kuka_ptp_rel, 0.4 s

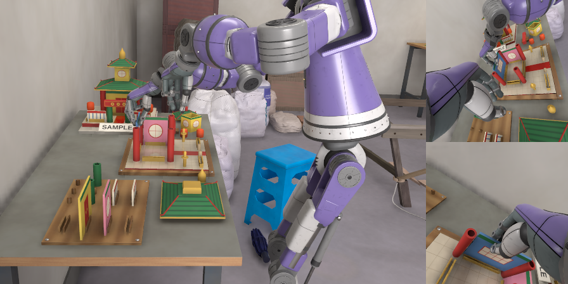R joints 48 12 -42 87 9 -71 37, 558 -34 912, 7 3 -100, 99 9 7, 0, tips 14 39 124, 24 53 126, 6 55 125, -10 42 56. L joints 80 71 -77 126 75 -50 6, 392 169 1028, 0 0 -100, -64 77 0, 17, tips 15 -31 125, 24 -63 125, 6 -63 126, -10 -40 67. Torso joints 515. Base. Camera 205 1343 1346, 7 -94 -33, -99 -9 5

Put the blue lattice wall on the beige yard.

R: PTP_REL {A1 -0.82, A2 -0.33, A3 -0.31, A4 -2.17, A5 -0.80, A6 2.60, A7 0.17}
L: GRIP(17.5)
